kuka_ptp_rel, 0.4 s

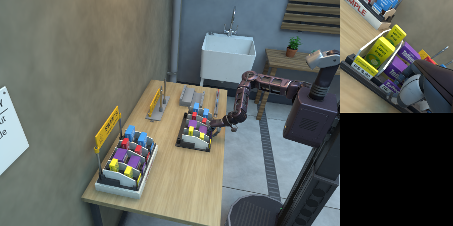R joints 85 20 -114 116 25 -75 104, 472 38 41, 17 3 -99, 96 20 17, 7, tips 13 26 105, 13 54 105, 5 37 58, -8 33 53, -17 32 49. Torso joints 675. Base. Camera 228 1135 965, 35 -73 -58, -89 -45 4

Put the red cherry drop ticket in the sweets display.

PTP_REL {A1 0.51, A2 0.11, A3 0.06, A4 0.81, A5 0.40, A6 -0.49, A7 0.19}
GRIP(6.2)
SET_thumb({thumb_x 0.0, thumb_y 1.4, thumb_z 0.0})
SET_index({index_x 0.0, index_y -1.0, index_z -0.2})
SET_middle({middle_x 0.0, middle_y 0.0, middle_z 2.2})
SET_ring({ring_x 0.0, ring_y 0.0, ring_z 1.0})
